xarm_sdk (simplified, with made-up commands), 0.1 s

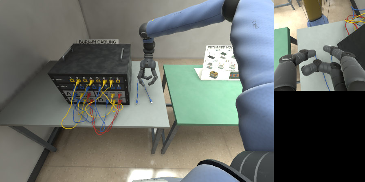R 726 -240 992, -46 16 -87, 46 88 -9, 0, tips 0 -22 169, 15 21 178, -15 -25 119. Base. Head -14 46. Camera 136 -24 1571, 67 -16 -73, -24 -97 0
arm.set_servo_cartesian([725.9, -240.1, 992.2, -174.3, -28.6, 149.5])
arm.set_gripper_position(0)
arm.move_thumb(0.0, -21.9, 168.7)
arm.move_index(15.2, 20.7, 177.8)
arm.move_middle(-15.2, -25.1, 118.8)
base.move(0.0, 0.0, 0.0)
head.move(-13.7, 46.2)

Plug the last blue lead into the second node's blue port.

arm.set_servo_cartesian([721.9, -227.5, 953.4, -167.2, -36.3, 133.1])
arm.move_thumb(0.0, -22.0, 168.7)
arm.move_index(15.2, 20.7, 177.9)
arm.move_middle(-15.2, -25.2, 118.7)
head.move(-13.6, 46.2)
